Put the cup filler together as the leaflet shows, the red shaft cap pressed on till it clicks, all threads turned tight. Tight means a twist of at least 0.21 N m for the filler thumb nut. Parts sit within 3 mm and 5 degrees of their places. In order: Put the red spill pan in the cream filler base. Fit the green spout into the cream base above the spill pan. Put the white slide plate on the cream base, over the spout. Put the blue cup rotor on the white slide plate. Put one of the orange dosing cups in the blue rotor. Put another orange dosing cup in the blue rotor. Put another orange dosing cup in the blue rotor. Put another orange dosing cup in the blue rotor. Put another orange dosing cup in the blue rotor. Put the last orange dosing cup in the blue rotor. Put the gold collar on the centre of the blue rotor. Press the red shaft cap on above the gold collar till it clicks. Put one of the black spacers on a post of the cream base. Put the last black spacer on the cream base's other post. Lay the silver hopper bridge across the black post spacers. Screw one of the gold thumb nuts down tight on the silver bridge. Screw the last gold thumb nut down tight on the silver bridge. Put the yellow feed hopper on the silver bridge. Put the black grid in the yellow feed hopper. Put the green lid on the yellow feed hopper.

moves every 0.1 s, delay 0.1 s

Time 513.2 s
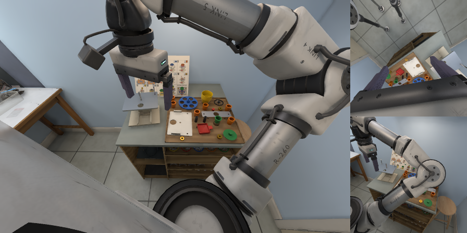C547 R482552313500600500409500541110e564527298

hold
B505498502
B517495508
B532491514
B540489517
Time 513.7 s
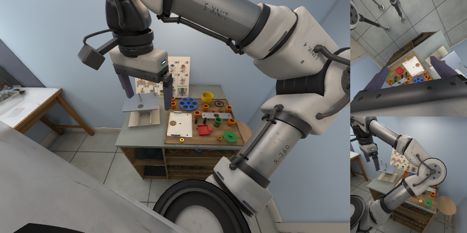C548 R482553314501600501409500541110e564529300

B538489516
B525493511
hold
hold
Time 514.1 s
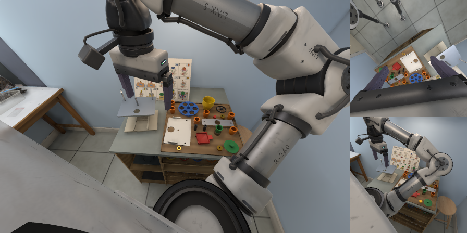C548 R485550315500600500409500542110e566525299

hold
hold
hold
hold
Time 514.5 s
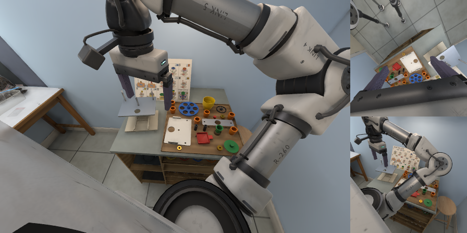C548 R480554311500600500409500541110e561530296

hold
R507507502499503500460
R514514505499506501460
R520521508498508501460
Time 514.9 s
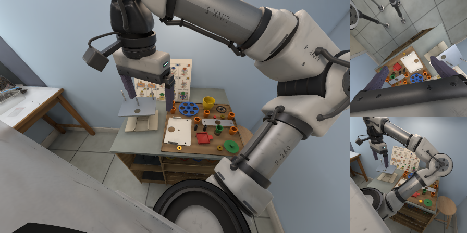C548 R483557312500600499411500545110e564532295

R525525510498510501500
R529530512498513502500
R533534513497514502460
R535536514497515502460
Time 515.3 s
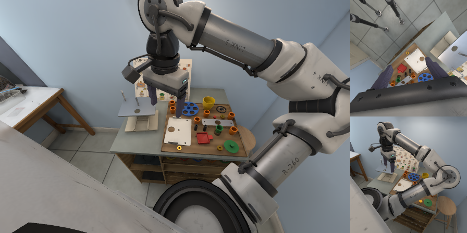C548 R497572317496600495422500562065e575543289

R535537514497515502466e525523473
R534537514498515502500e522511464
R535537514498515502500e519510465
R535537514498515503500
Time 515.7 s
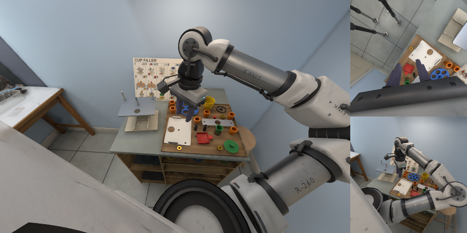C548 R512588323492599492438501578038e585550276

R534538514498515503500
R534538514499515503500
R533537514499516503500
R533538514499516503500
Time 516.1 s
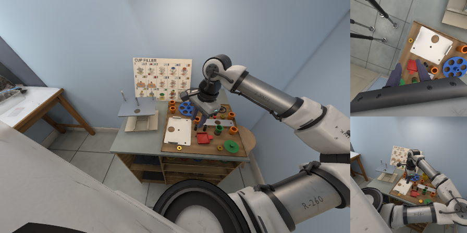C548 R524602328486599493454500589038e591562266

R533539515499515503500
R533539514499515503500
R532539514499515503500
R530539513499514503500
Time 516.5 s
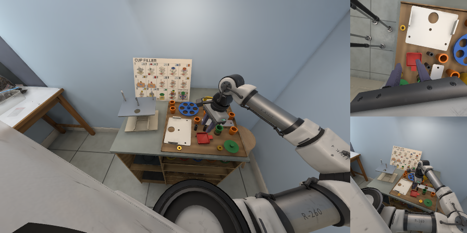C548 R538620334479598494476500597038e594573259

R527538513500514503500
R522534510500512502500
R516529507500510502500
R509523504501506501500
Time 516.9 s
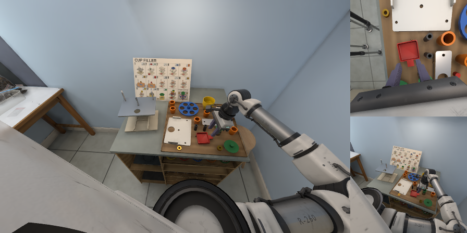C548 R548636339474597498495500600038e594582256

R503517502501503500500
R500510501
R499504500500500500500
R500500500
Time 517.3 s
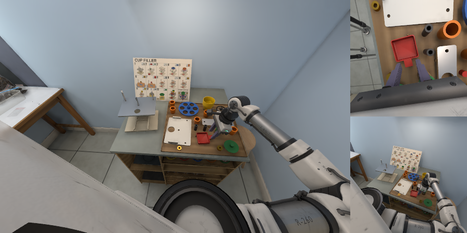C548 R549640339474597499496500600038e594584255

hold
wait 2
R501502499500499500500
R502504498500498500500
R502507498
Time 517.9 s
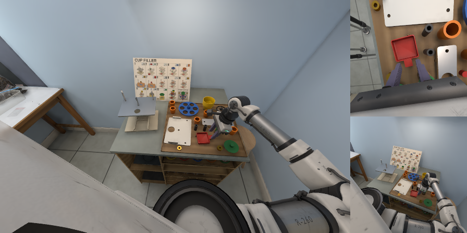C548 R549640339474597499494500600038e595585255

R501509499
R501512500
R500514500
R500512500
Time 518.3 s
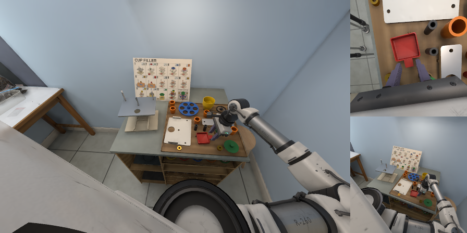C548 R549645338474597499494500600038e594587254

R500508500
hold
R500501500
R500500500500500500477
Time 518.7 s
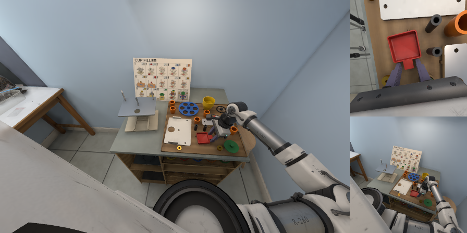C548 R549647338474597498494500600038e594588254

hold
hold
hold
hold
